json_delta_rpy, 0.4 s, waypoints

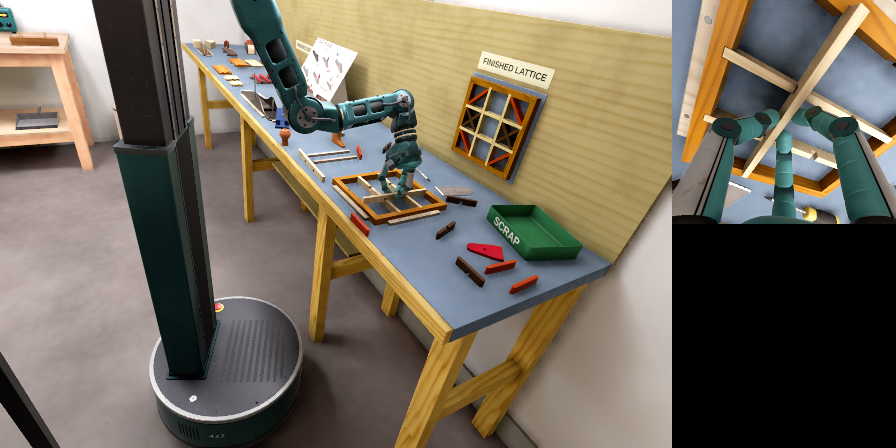R 501 51 895, -2 5 -100, -40 92 6, 18, tips 0 -15 154, 15 9 154, -16 9 154. Base. Camera 217 -885 1393, 11 83 -55, 99 -7 10

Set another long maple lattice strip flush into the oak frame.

{"arm": {"position": {"x": -8.0, "y": -7.5, "z": 16.3}, "rotation": {"roll": -1.8, "pitch": -0.9, "yaw": 0.0}, "grip": 0.23, "thumb": {"thumb_x": 0.0, "thumb_y": -9.9, "thumb_z": -1.2}, "index": {"index_x": 7.3, "index_y": 4.0, "index_z": -0.7}, "middle": {"middle_x": -6.0, "middle_y": 4.0, "middle_z": -1.2}}}
